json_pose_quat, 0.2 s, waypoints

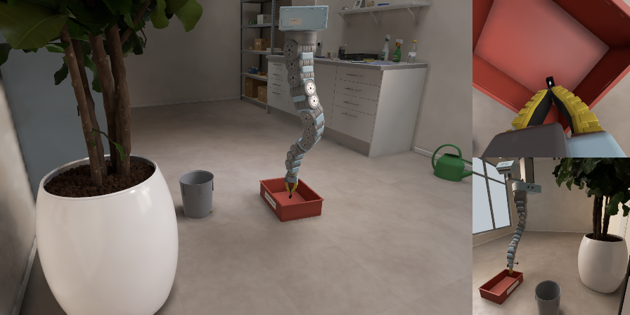R 340 -9 169, 13 0 -99, -23 -97 -3, 0. Base. Camera -1595 41 1150, 92 16 -36, 17 -99 -1
{"arm": {"position": [0.340, -0.009, 0.169], "rotation": [0.009, -0.991, 0.118, -0.065], "gripper": 0.000}, "base": [0.000, 0.000, 0.000]}

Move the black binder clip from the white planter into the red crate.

{"arm": {"position": [0.340, -0.008, 0.138], "rotation": [0.009, -0.991, 0.117, -0.069]}}
